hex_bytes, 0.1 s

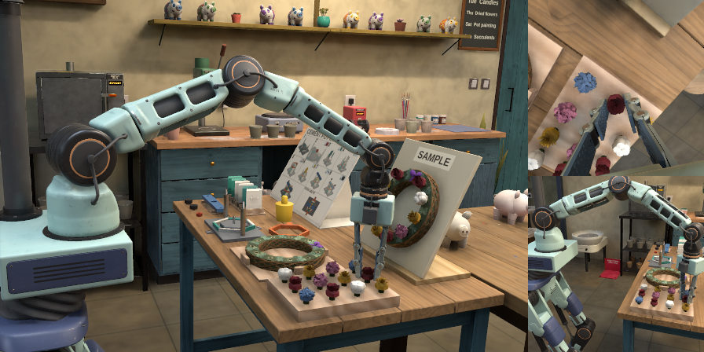R 263 491 1228, 0 100 0, 95 0 -31, 29. Base. Camera 551, 1 21 98, 100 -3 0

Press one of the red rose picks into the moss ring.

8067FB764800800800D01800800800
